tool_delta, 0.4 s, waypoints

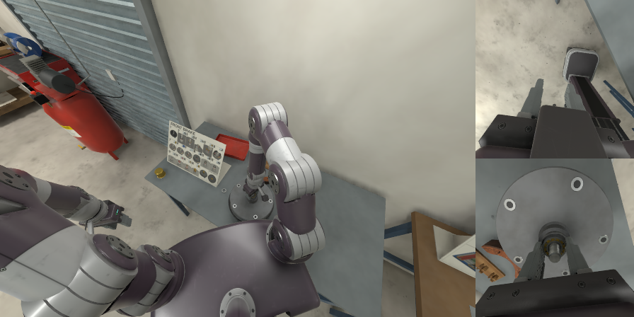R 77 782 340, 0 100 -1, -77 -1 -63, 38. L -429 613 151, 0 100 1, 98 0 19, 40. Base. Camera 931, 0 81 59, 100 0 0

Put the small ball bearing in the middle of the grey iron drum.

R501500501500500500517 L500501500500500500500 B500500500
